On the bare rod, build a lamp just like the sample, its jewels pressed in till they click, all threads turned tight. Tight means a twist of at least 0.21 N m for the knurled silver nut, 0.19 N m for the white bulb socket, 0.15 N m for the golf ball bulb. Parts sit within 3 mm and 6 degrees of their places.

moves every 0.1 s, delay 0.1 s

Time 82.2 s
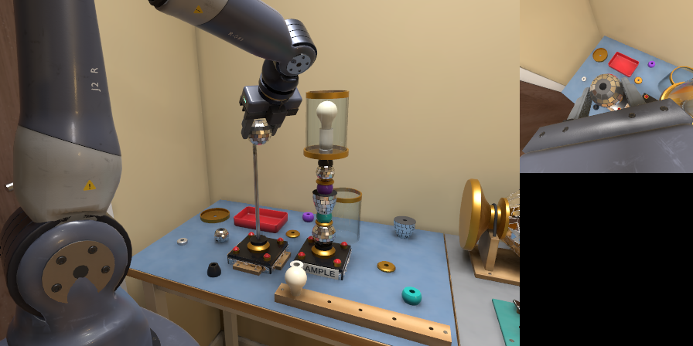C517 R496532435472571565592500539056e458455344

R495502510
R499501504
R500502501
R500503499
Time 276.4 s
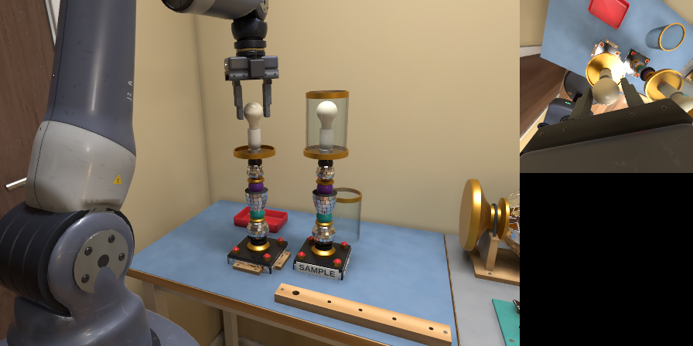C517 R496524438500600500590500543053e459459361

R500499500500448500500
R500500499500447500500
R501500499500447499500
R501499499500448499500
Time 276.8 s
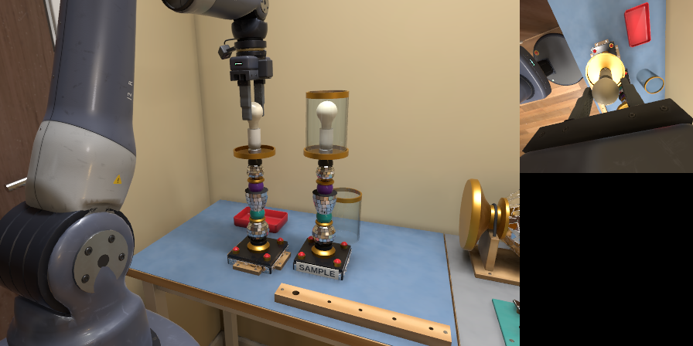C517 R496524438500600500524500597053e459459361

R500499499499447500500
R500499499499447500500
R500500499500448500500
R500500499500447500500
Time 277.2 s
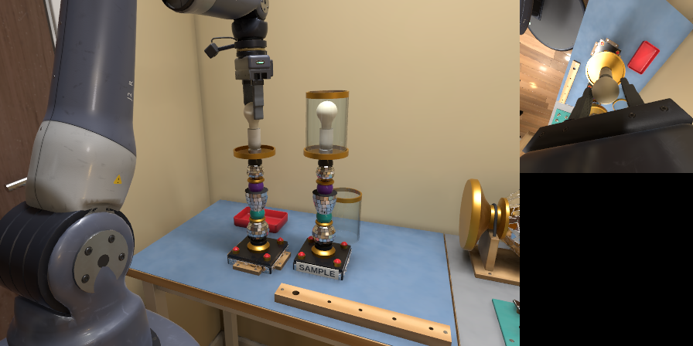C517 R496524438500600500456500590053e460460361

R500499499499447499500
R500499499499447499500
R500500499500448500500
R500500499500448500500
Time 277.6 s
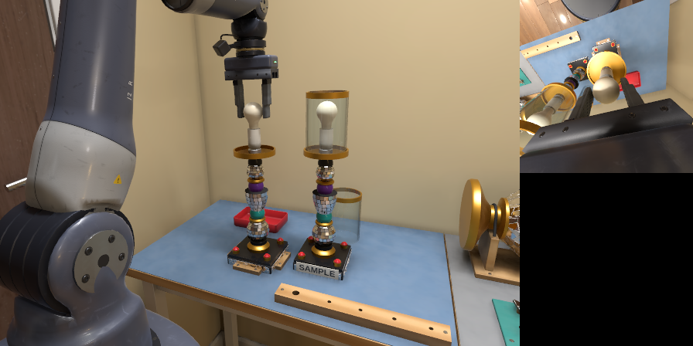C517 R496524438500600500403500522053e459459361

R500499499500451500483
R500499499500469500500
hold
hold
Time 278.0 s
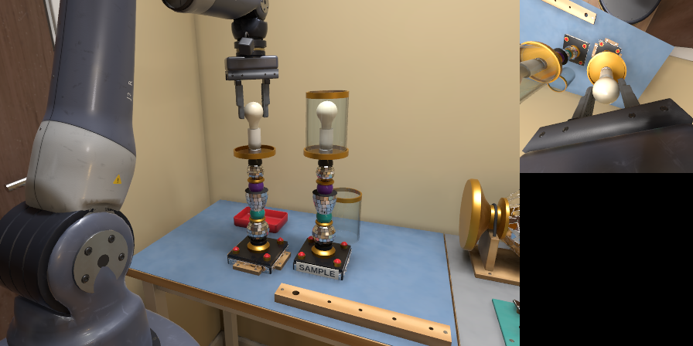C517 R495524438500600500403500475043e459459361

hold
hold
R501500499500521500500
R501500499500542500500
R501500499500551500500
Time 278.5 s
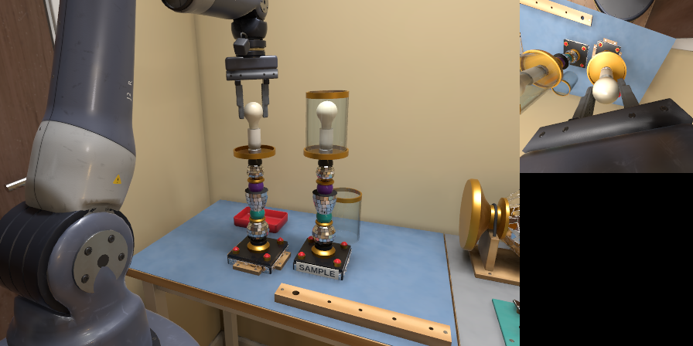C517 R495524438500600500400500505043e459459361

R501500499500551500500
R501500499501550500500
R500500499501550500500
R500500499501550500500
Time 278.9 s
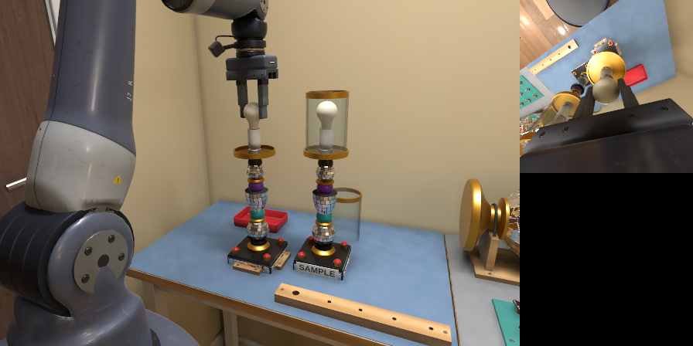C517 R496524438500600500431500573043e459459361

R500500499501551501500
R500500500501551501500
R500500500501550501500
R500500500502550500500
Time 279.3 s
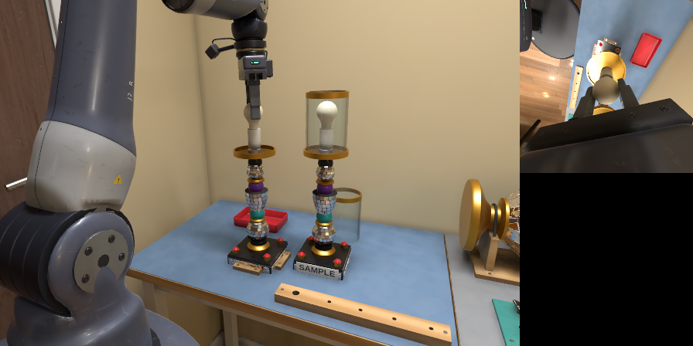C517 R496524437500600499492501600043e460460362

R500500500502547500500
R500500500502530500500
R500500501502511500500
hold
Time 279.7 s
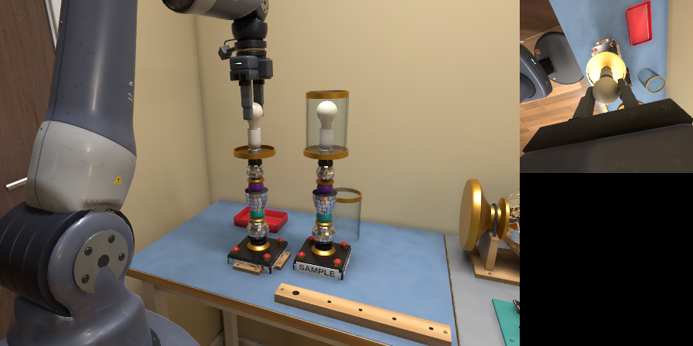C517 R496524437500600499543501590043e460460362

hold
R500500499500500500500
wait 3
R500500500500500500513
hold
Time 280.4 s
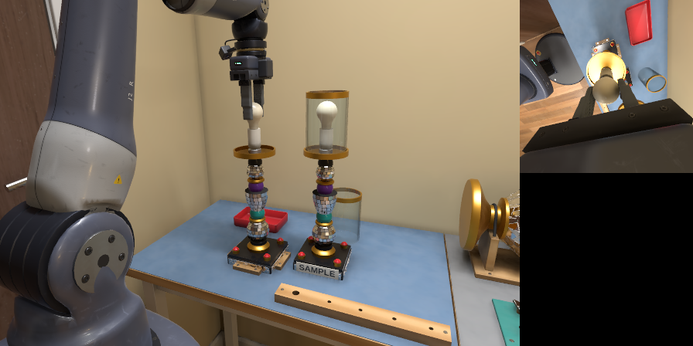C517 R496524437499600498544502590049e460460362

R500499499
hold
hold
hold
R502490498502501499500
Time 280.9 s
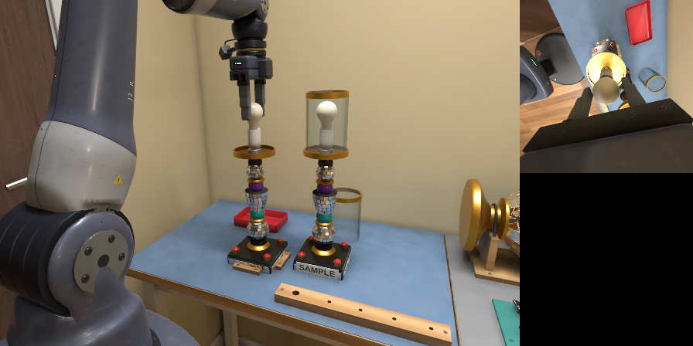C517 R495524437499600498544502590056e460460362

R504480496503501498500
R508474492502502498500
R513473487500502498540
R523470477498504497540
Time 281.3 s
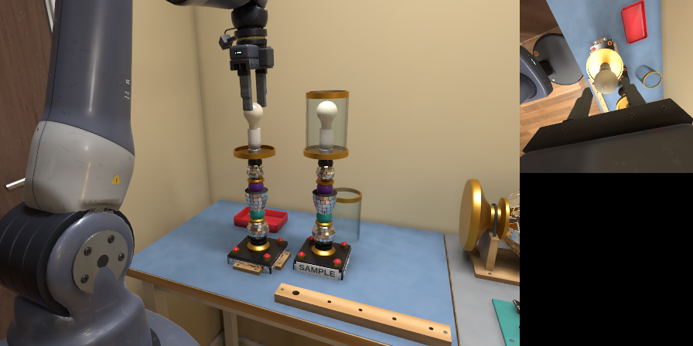C517 R497517436502600501545498589056e459459359

R533467468497505496540
R541470463498507496539
R546476461498508496500
R549484462498508497500
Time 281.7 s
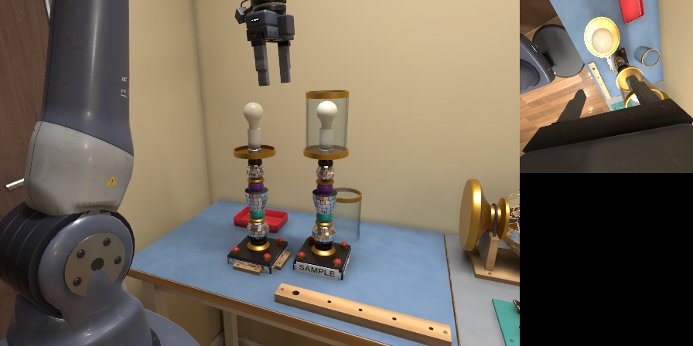C517 R513502421507600498553498585092e462458354

R550491466498508498500
R549501475500509501500
R548511485503509504500
R544523496506508508500
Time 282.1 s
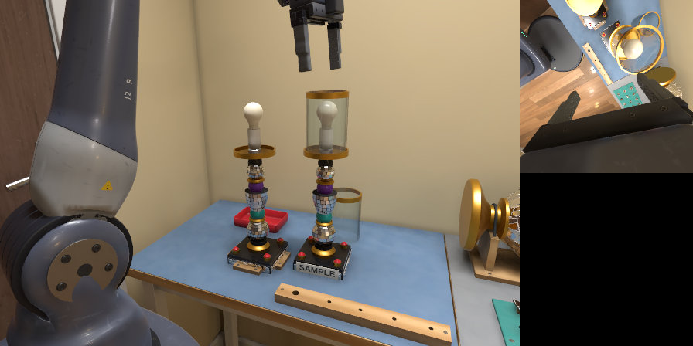C517 R534500409507600496564499577108e472460355

R542533506509507510500
R539540516511506511500
R535544522512505512500
R533546525513504513500
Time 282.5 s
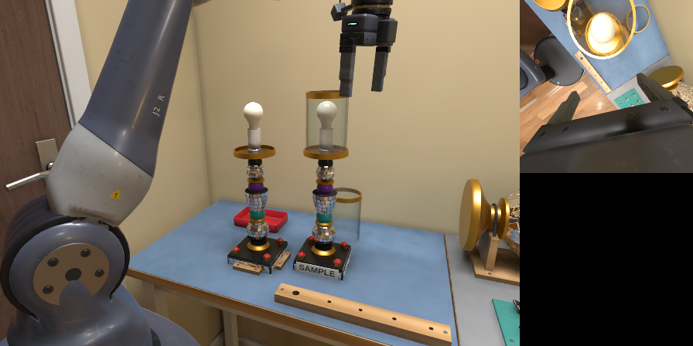C517 R552515412491599511571499570108e490471360

R530546527514504513500
R526545528514503512500
R521545530514502511500
R514545534513501511500
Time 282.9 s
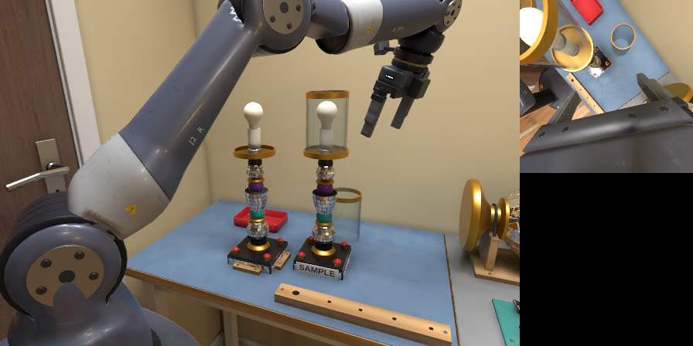C517 R564533423476593528575499566108e504483365

R507543537513500511500
R496541541512499510500
R487540544511499509500
R480537543509499507500
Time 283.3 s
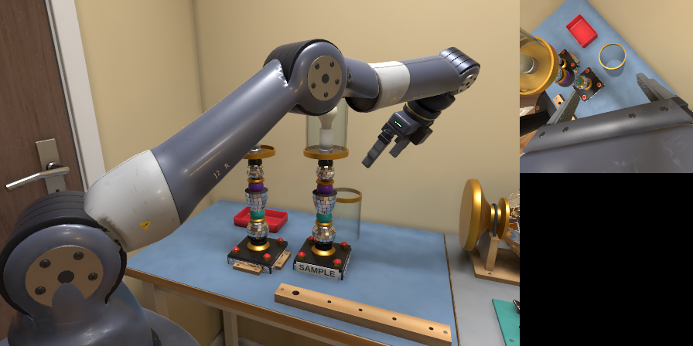C517 R568552439461580545575499566108e516503371

R478535539507499506500
R480529530505499504500
R486523520503499502500
R492515510
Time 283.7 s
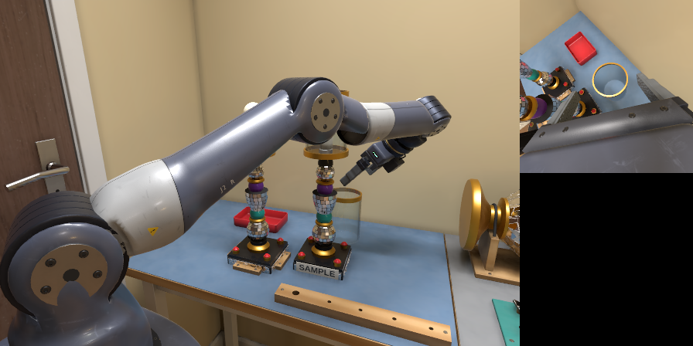C517 R560568456453571552574499567108e517514379

R496509504
hold
R500500499
hold
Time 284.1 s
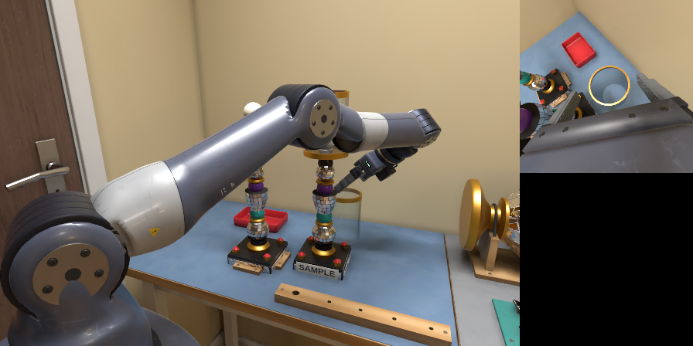C517 R558573459453570553574499567108e517516380

hold
R499499499
hold
R497505502
R493516507500500501500
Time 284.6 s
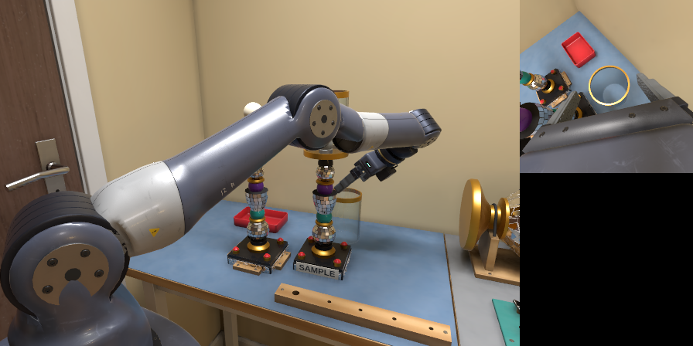C517 R558574459453570553574499567108e517516381

R490524511
R491527510
R493523507
R496517504
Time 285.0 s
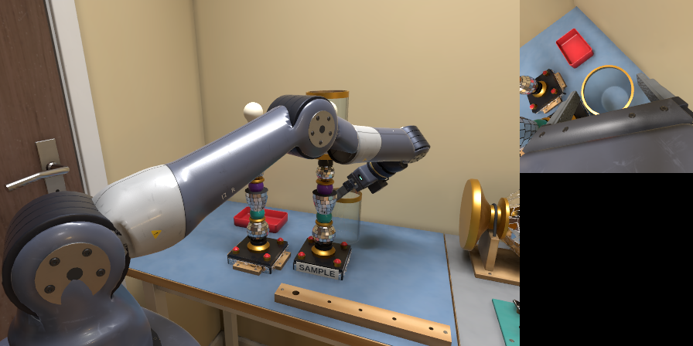C517 R554585463452570553574500567108e516521384

R499508501
hold
hold
R499499499500500500477
hold
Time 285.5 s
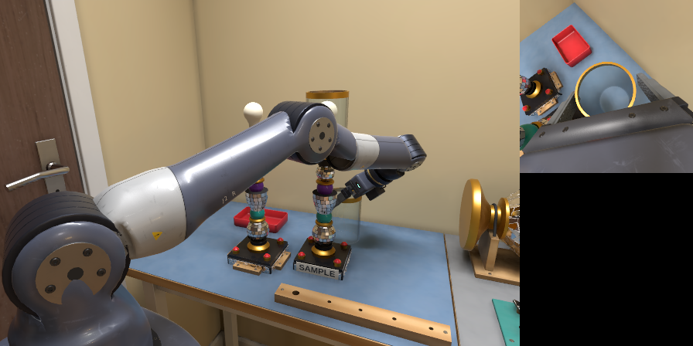C517 R554587464452570553574500567108e517522384

hold
hold
hold
hold
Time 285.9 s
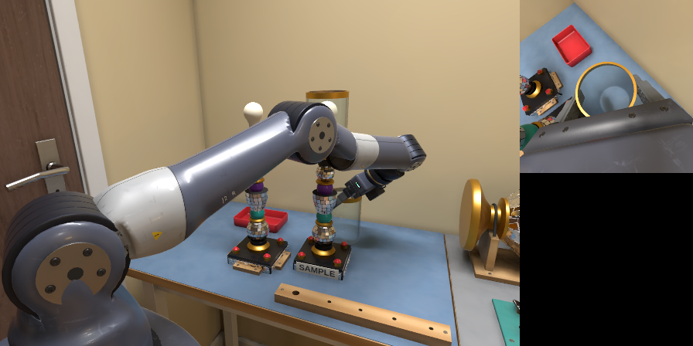C517 R554587464452570553574500567090e517522384

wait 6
R501487498500501500500
R505474497500502500500
R513460495500506500500
R521450494500510500500
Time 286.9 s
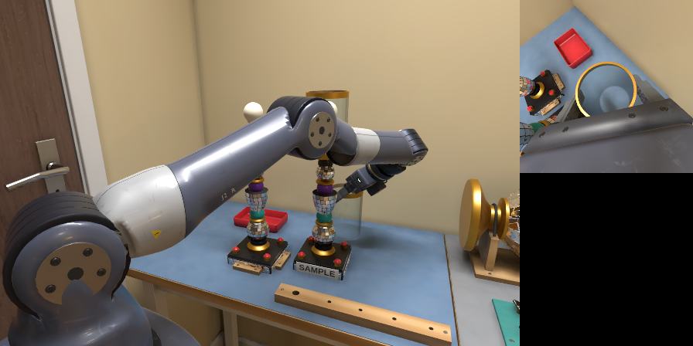C517 R556580463453570554576500565090e516518382

R524442493500512500500
R524438493501514500500
R519437495501514499500
R511437497500513499500
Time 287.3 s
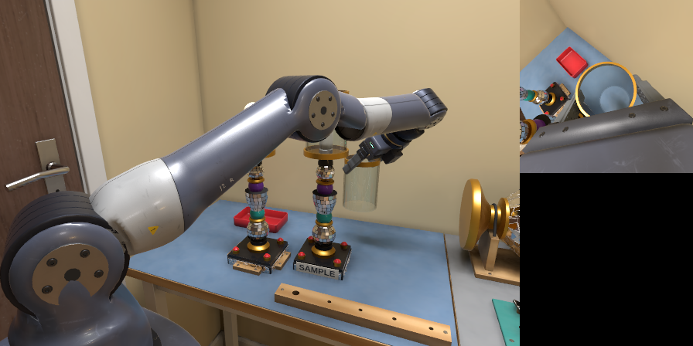C517 R565559460463570561585500552090e516511378

R500438500500512500500
R490441503501510500500
R478442507501508500500
R469445508500506500500
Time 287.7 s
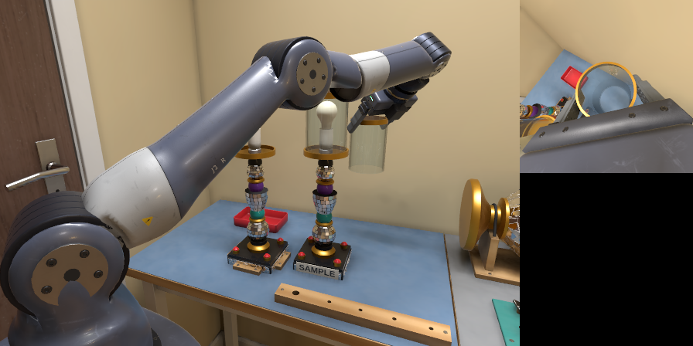C517 R566532461475570567593500536090e511498375

R462447510500504500500
R458450509
R454452507
R451455503
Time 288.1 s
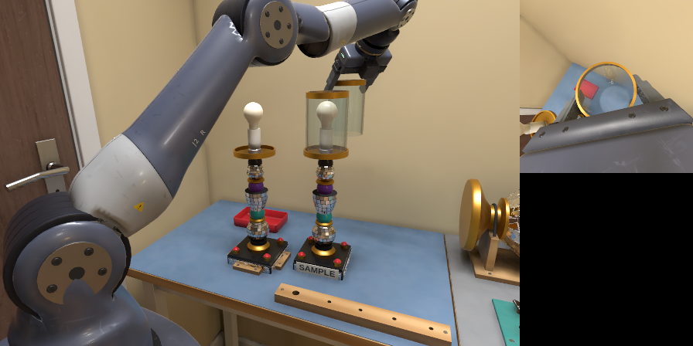C517 R548507466479570568596500530090e494480373

R450458497500498500500
R450461491500496500500
R451468482500494500500
R451473473500490500500
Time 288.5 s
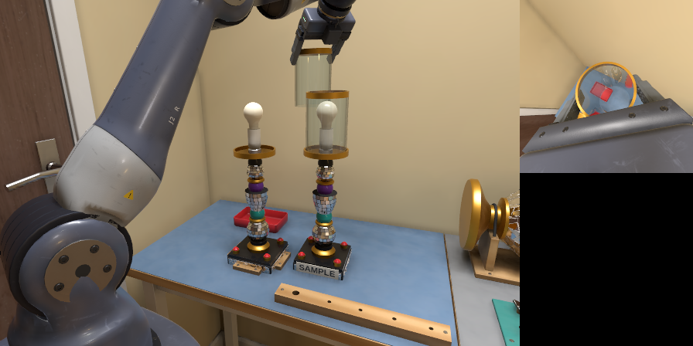C517 R527490464477571567594500533090e480468366

R450479465500485500500
R450486460500482500500
R453494459500481500500
R458500462500481500500
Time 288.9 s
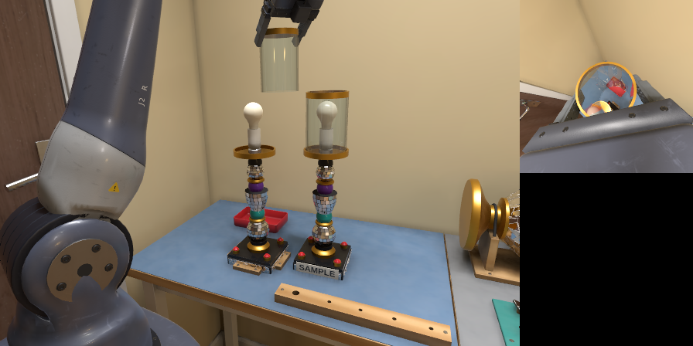C517 R507483452465570562587500550090e470461357

R471504473500486500500
R484506484500491500500
R493506493
R498504497
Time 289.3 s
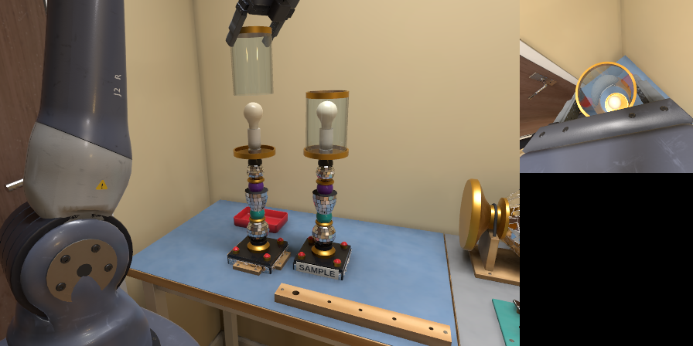C517 R493484440452570553574499568090e463457349

hold
hold
hold
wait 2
R501500499
